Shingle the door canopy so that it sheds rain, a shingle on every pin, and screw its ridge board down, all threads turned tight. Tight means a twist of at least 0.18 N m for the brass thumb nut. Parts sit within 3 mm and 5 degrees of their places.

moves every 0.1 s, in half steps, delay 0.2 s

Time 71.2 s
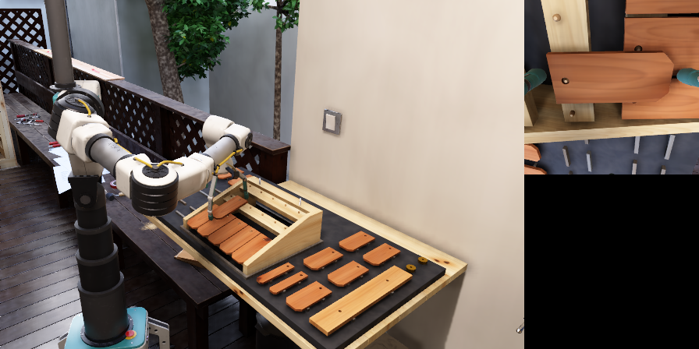C523 R472659578500594534402507482159t500415700i574543700m425543699e443599470

R510404547498500504500
R524410582494500506500
R537426612493500507500
R546448633493500507500e589476638
R551468644493500507500
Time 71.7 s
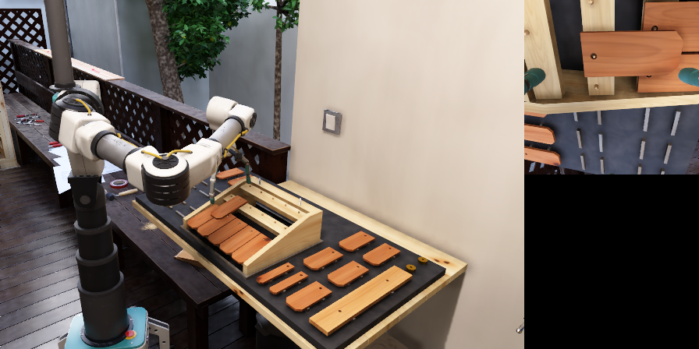C523 R474644584498594533402505482160t500414700i575544700m425543699e449595476

R554484647493500507500
R555496649493500507500
R555508649491500508500
R555516649491500508500
R554530647493500507500
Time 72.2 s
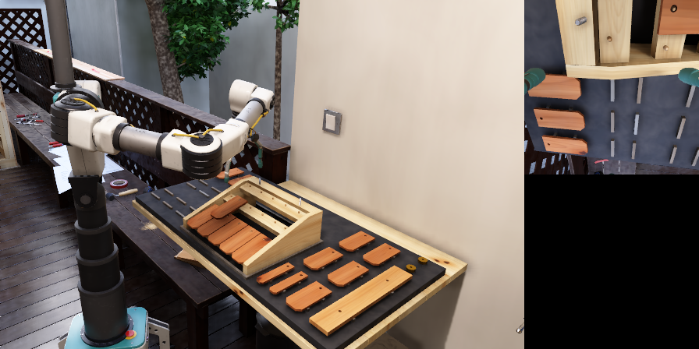C523 R485640611492596528402497481160t500414700i575544700m425543699e465591505

R550544642493500507500
R545564631493500504500
R539584618493500504500
R528600595495500503500
R517606571497502502500
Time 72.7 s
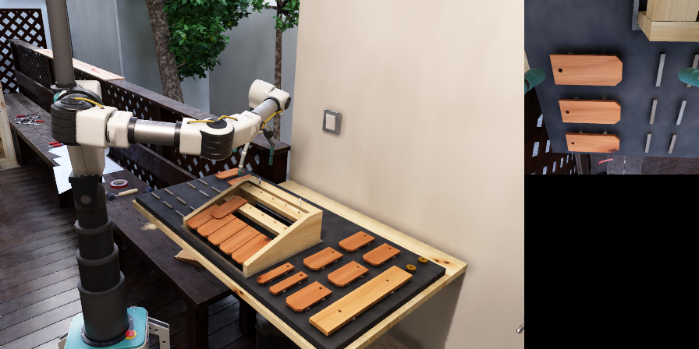C523 R496649639485596522402490481160t500414700i575544700m425543699e470591543

R507598546498502501500
R501580526
R497554514500500500500
hold
hold
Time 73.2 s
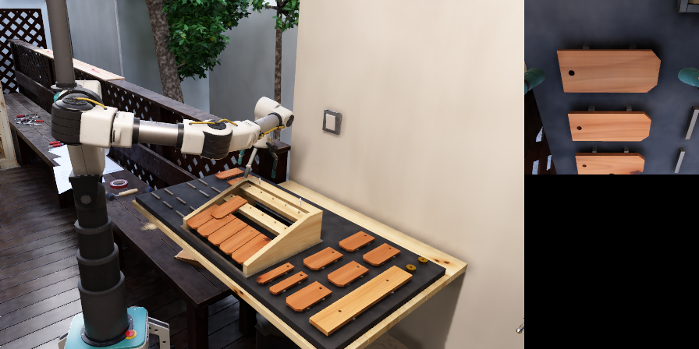C523 R498666649484597520403487482160t500414700i575544700m425543699e468597555

hold
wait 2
R496512508
R493526512497500499500
R492534513
R492532510
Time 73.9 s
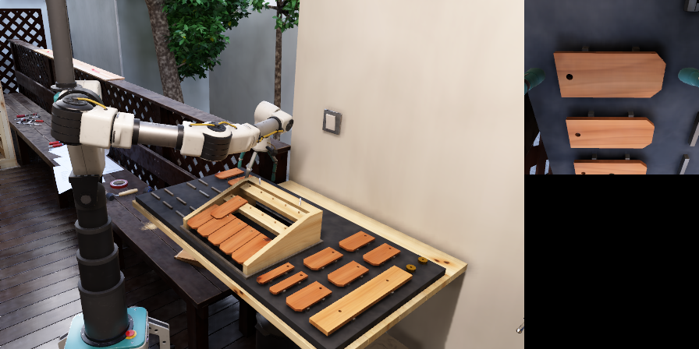C523 R498669649484596520403487481160t500414700i575544700m425543699e467599555

R494520506
hold
R497504502
hold
hold
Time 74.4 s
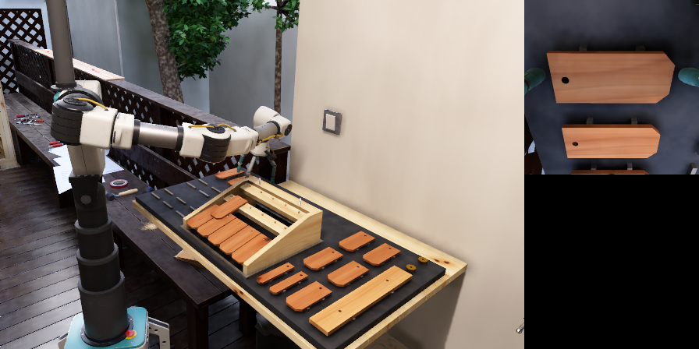C523 R497674651484597519403487482160t500414700i575544700m425543699e466601558

hold
Rt500509500i492495500
hold
Rt500508500i493495500
Ri497498500
Rt500504500i496497500
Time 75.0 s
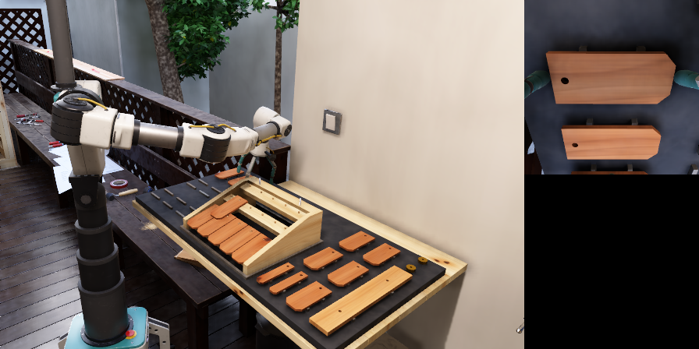C523 R497674651484597519403487482150t500421700i569540700m425543699e466602558

Rt500505500i494496500
Rt500506499i493494500
Rt500506500i492492501
Ri492490502
Rt500506502i492489503
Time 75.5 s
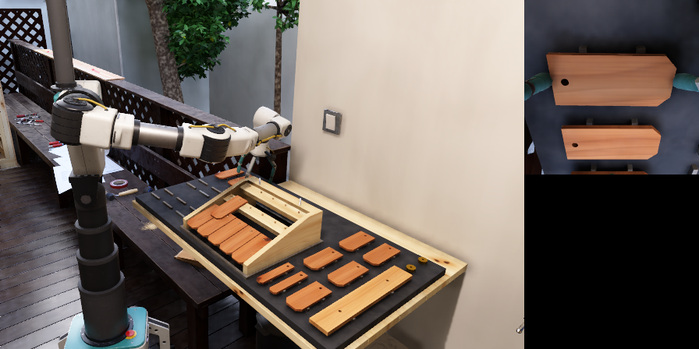C523 R497674651484597519403487482147t500424698i566540699m425543699e466602558

hold
hold
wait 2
R497474499
R496450498502500499500
R494416492
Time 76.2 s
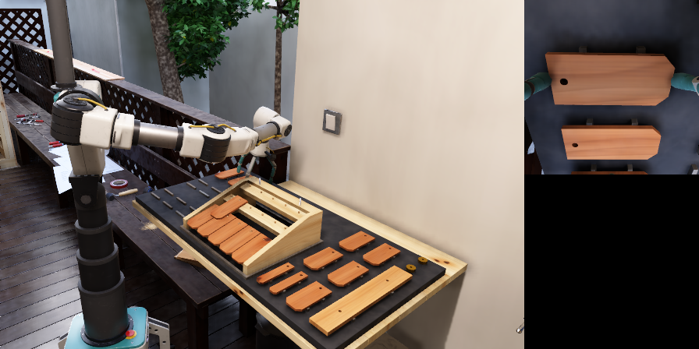C523 R497674651484597519403487482147t500423699i566539700m425543699e466601558

R493400486502500496500
R495416486
R494446492
hold
hold
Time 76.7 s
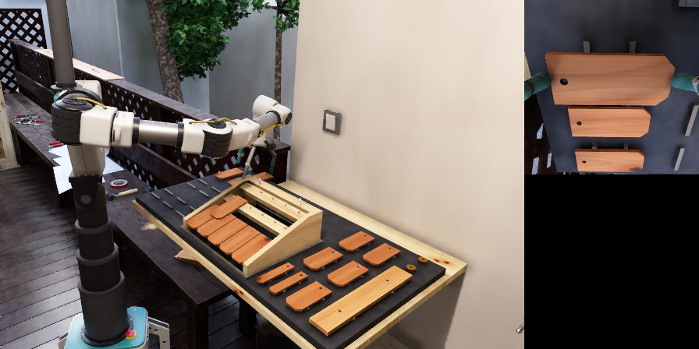C523 R497661649485597521402489482147t500423699i566539700m425543699e468596554

hold
hold
R498472497
R495448486
R490420463502500499500
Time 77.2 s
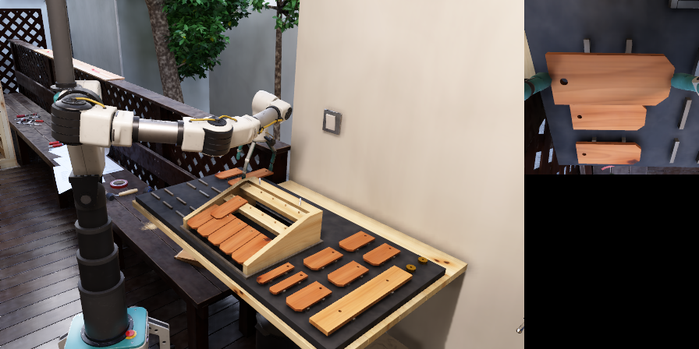C523 R497659648485597521402489481147t500423699i566539700m425543699e468594553

R482408435503500498500
R478412404504500495500
R473422378504500495500
R468442360504500495500
R467456351506500494500
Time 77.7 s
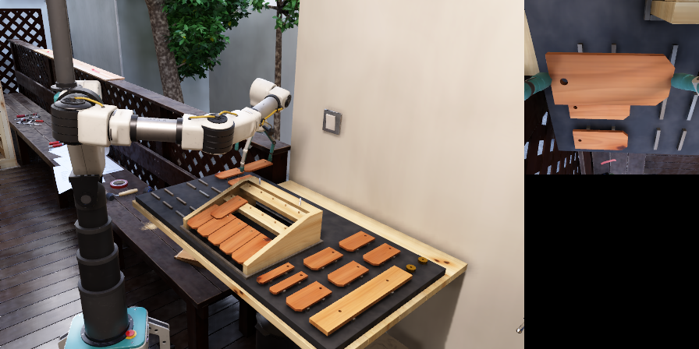C523 R495645639487597522402491481147t500423699i566539700m425543699e470589543

R465468348506500494500
R465478345506498494500
R463484346506498494500
R464490343504498495500
R465496345504498495500
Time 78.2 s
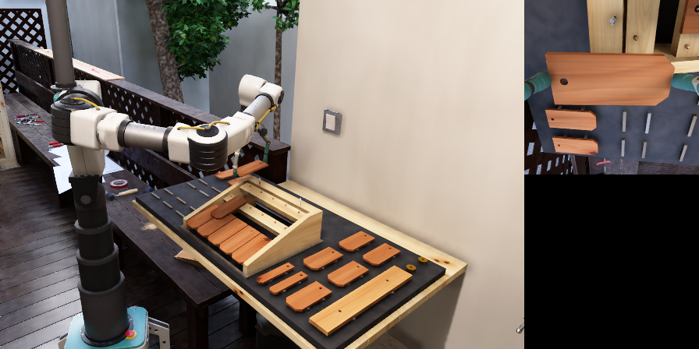C523 R489637610492596526402497481147t500423699i566539700m425543699e468588513

R465502345504500495500
R467518348504500495500
R469534354504500495500
R474558375502498496500
R483576403502498496500
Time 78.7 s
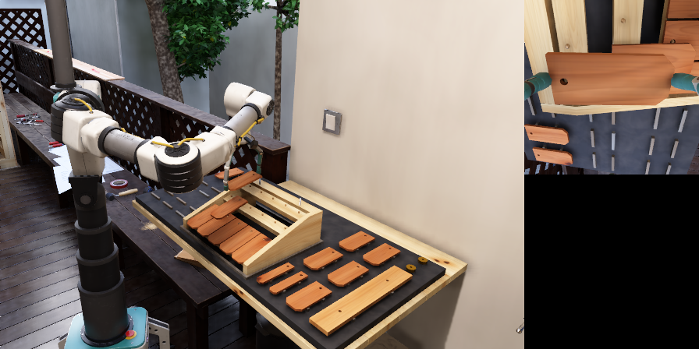C523 R483638581496595530402502481147t500423699i566539700m425543699e455590483

R490582439
R496574469
R498552489
hold
hold
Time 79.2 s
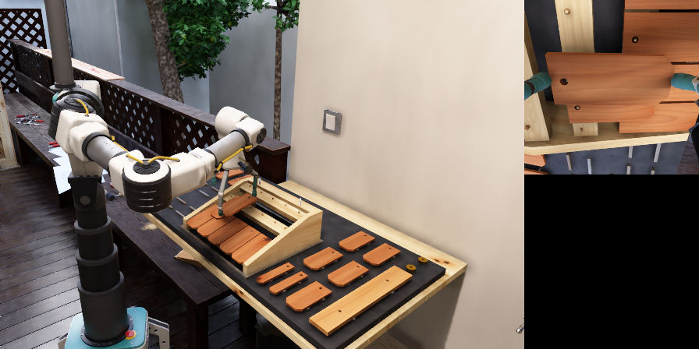C523 R481652565497595531402504480147t500423699i566539700m425543699e441595467

hold
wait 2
R499506503502500499500
R501516504503500498500
R502522506
R502520506
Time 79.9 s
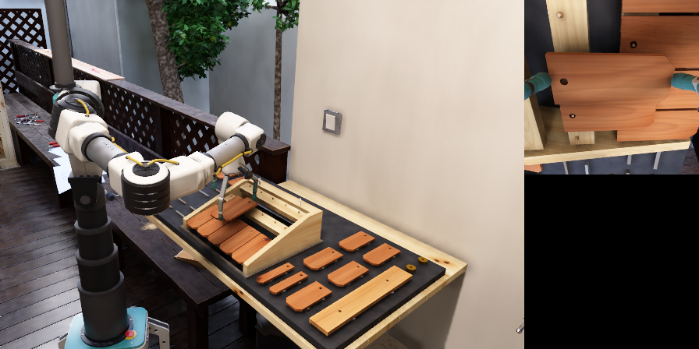C523 R481654565497595531402504480147t500423699i566539700m425543699e440596466

R502516506
R501512504
R499508503
hold
hold
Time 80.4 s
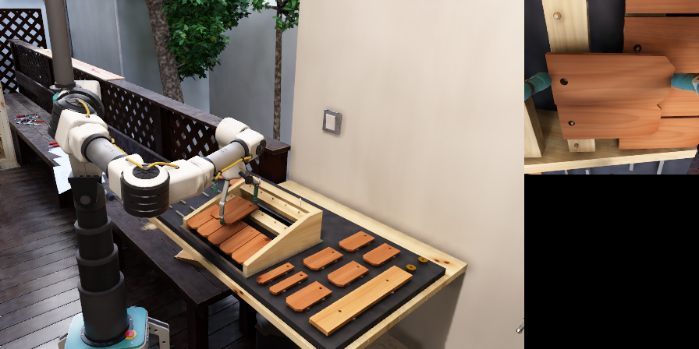C523 R482658566498595532402505480147t500423699i566539700m425543699e439597466

hold
hold
Rt500490500i508505500
hold
Rt500489499i509506499
Ri504502499
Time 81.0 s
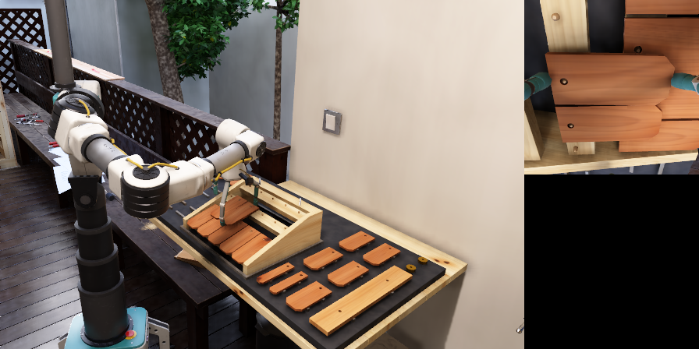C523 R482659566498595532402505480149t500421699i567539700m425543699e439598466

Rt500501500i501500500
Rt500503501i499499500
Rt500503501
Ri499499500
Rt500501500
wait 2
R494474502t500499500i501501500
R492448503
R490414514498500501500
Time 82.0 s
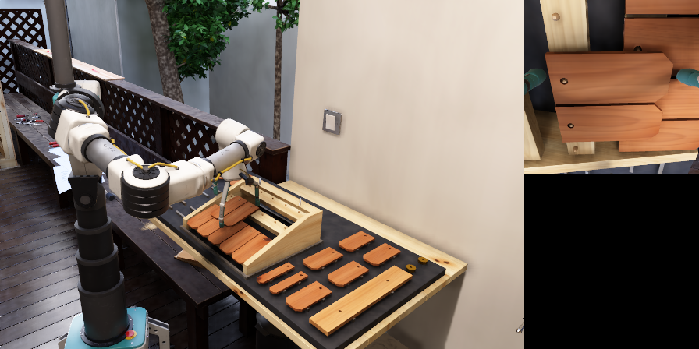C523 R482659566498595532402505480158t500415699i574543700m425543699e439598466

R491394533e531464525
R493396568497500502500e556466554
R495412600495500503500e576470584
R498442629494500506500e588484612
R499468645494500506500e588488626
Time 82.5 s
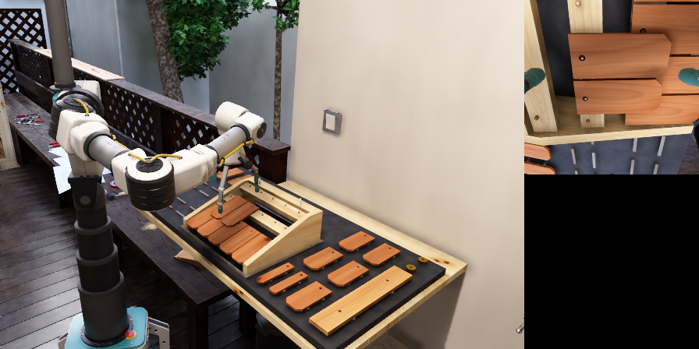C523 R481645569498595532402504480160t500414699i575544700m425543699e444593469

R501492654494500506500
R502510656494500506500
R502520656494500506500
R503528655494502506500
R503532655496502505500
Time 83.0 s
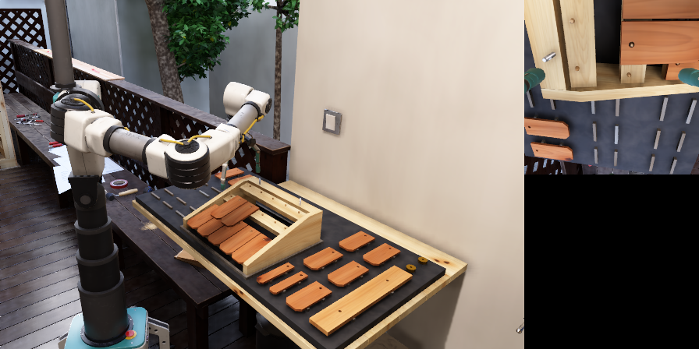C523 R481639595494596528402499480160t500414699i575544700m425543699e460591493

R501532654496502505500
R502534653496500505500
R502534653495500503500
R502538653495500503500
R501544651495500503500
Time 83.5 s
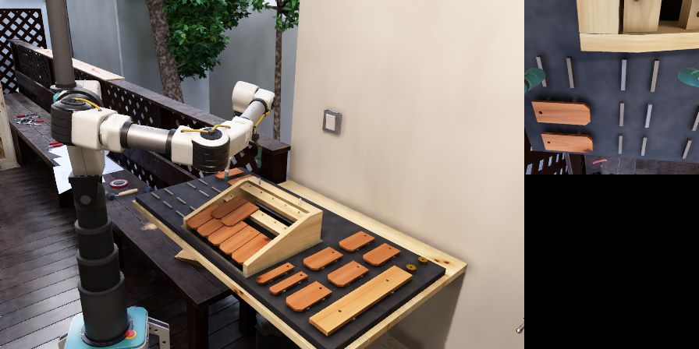C523 R483645624489596525402494481160t500414699i575544700m425543699e469592522

R499550648495500503500
R497560642496502505500
R496568626
R494574605498502501500
R494572577
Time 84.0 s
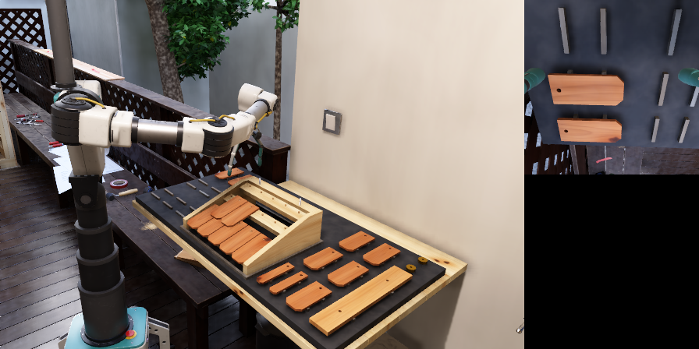C523 R484654652485597521402489481160t500414699i575544700m425543699e469594552

R492566549500500500500
R494546526
hold
hold
hold
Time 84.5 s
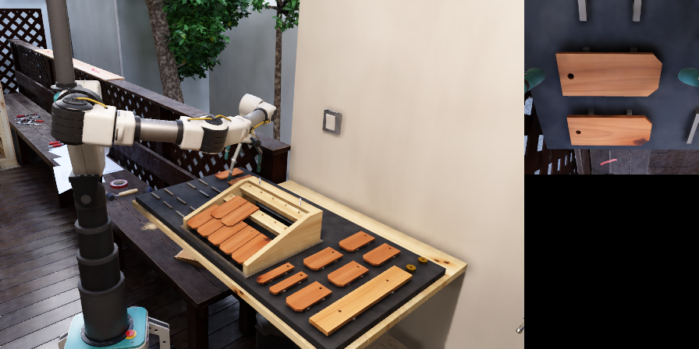C523 R483667667484597520403487481160t500414699i575544700m425543699e463599568

hold
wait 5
R496514505497500499500
R494528509
R492536513
R492532513
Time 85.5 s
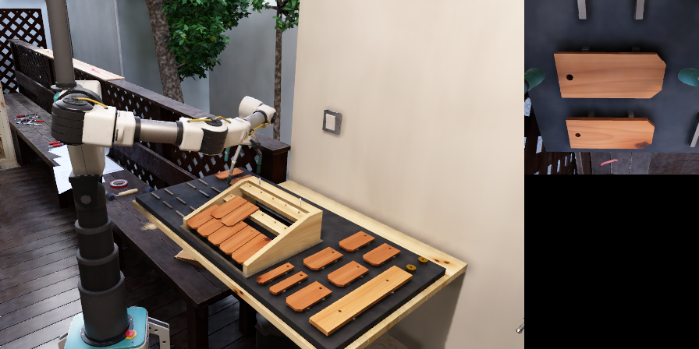C523 R483669667484597520403488481160t500414699i575544700m425543699e463599568

R493520507
R495510503
hold
hold
hold
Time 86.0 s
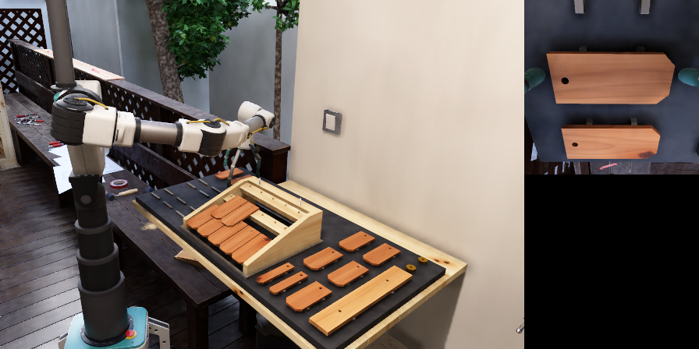C523 R482674669484597519403488481160t500414699i575544700m425543699e462602571

Rt500510500i493495500
hold
Ri493495500
Rt500502500
Rt500503500i494497500
Rt500504500i493496500
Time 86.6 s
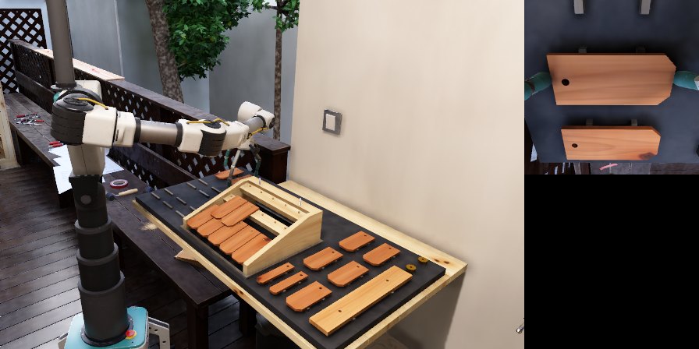C523 R482674669484597519403488481149t500423699i569540700m425543699e462602571

Rt500505501i492494500
Rt500506501i493492500
Rt500507502i494490501
Rt500508502i495489502
hold
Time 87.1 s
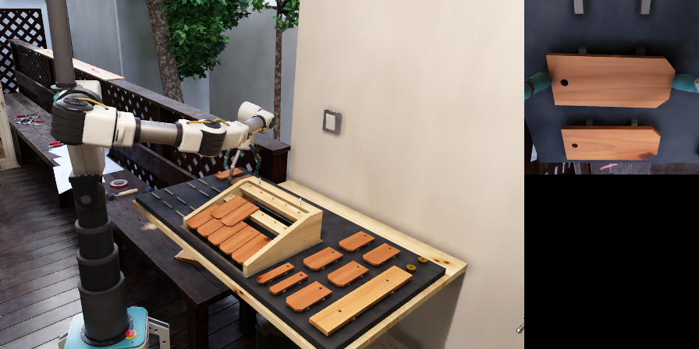C523 R482674669484597519403488481147t500423699i565540699m425543699e462602571

hold
hold
R497474499
R498448497
R497414485502500499500
